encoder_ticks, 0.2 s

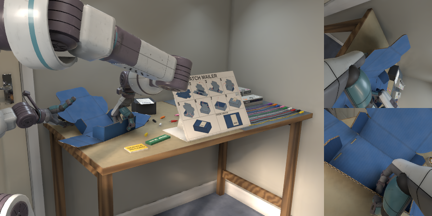R joints 76 36 -79 74 75 -67 -27, 744 -202 5, -18 -38 -91, 42 81 -41, 1, tips 26 35 135, 30 57 130, 8 56 79. L joints 24 32 -39 110 1 -26 167, 674 22 122, 55 -81 19, -65 -28 70, 119, tips 22 35 139, 30 -150 140, 5 -151 140. Torso joints 540. Base. Camera -805 -580 557, 96 13 -26, 14 -99 1
2912,2452,1151,2885,2905,1281,1742,1,26,35,135,30,57,130,8,56,79,2324,2418,1601,3299,2060,1756,3946,119,22,35,139,30,-150,140,5,-151,140,540,0,0,2048

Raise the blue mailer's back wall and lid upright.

2910,2445,1142,2873,2897,1278,1739,0,26,48,128,30,54,129,8,56,79,2291,2357,1598,3332,1907,1679,3915,119,21,35,139,30,-150,140,5,-151,140,538,0,0,2048
